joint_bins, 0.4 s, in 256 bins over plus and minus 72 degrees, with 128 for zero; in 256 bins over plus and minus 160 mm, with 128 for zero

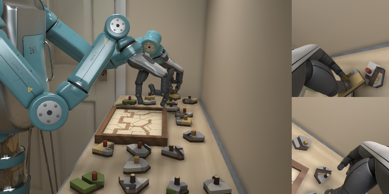R joints 33 0 -23 116 -13 -113 32, 483 -140 163, -1 0 -100, 96 -29 -1, 33, tips 15 11 125, 16 75 125, 6 44 74. L joints 48 17 -34 85 4 -95 57, 596 222 115, 1 0 -100, -85 -53 -1, 1, tips 15 -35 125, 16 -59 125, 6 -44 70. Torso joints 373. Base. Camera 418 -948 377, 5 97 -24, 100 -5 2

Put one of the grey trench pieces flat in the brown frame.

131 131 138 114 122 135 137 38 128 137 128 127 124 128 128 128 128 116 125 120 157 126 116 127 1 128 128 128 128 128 128 128 128 128 128 128 128 128
